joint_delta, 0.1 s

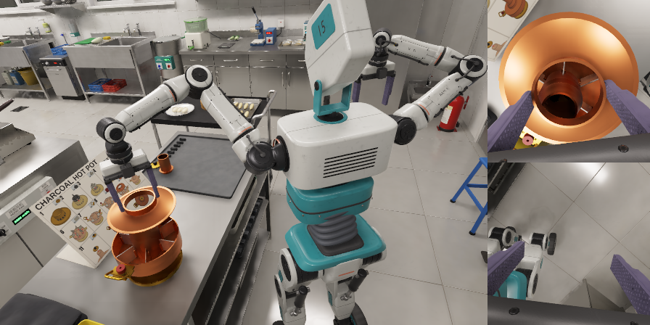R joints -16 115 54 118 -50 106 -131, 299 -308 329, 0 0 -100, 0 -100 0, 128. L joints 136 22 78 97 49 79 -104, 107 639 250, 1 -1 -100, 28 -96 1, 103. Torso joints 378. Base. Camera -675 431 859, 81 -15 -57, -24 -97 -8

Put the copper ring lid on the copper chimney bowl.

R499500499500499500499500 L521535476477491496480490 B500500500
